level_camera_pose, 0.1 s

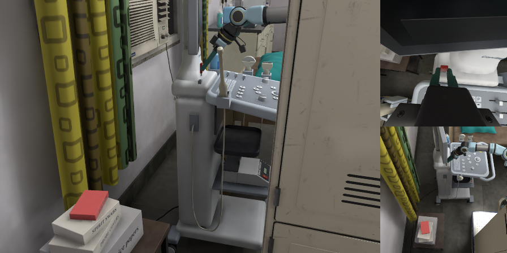R 53 338 1314, -56 82 14, 25 0 97, 17. Camera 851, 0 42 91, 100 1 0
R513584578444582514525500597017

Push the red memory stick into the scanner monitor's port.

R512587579444582514525500597000
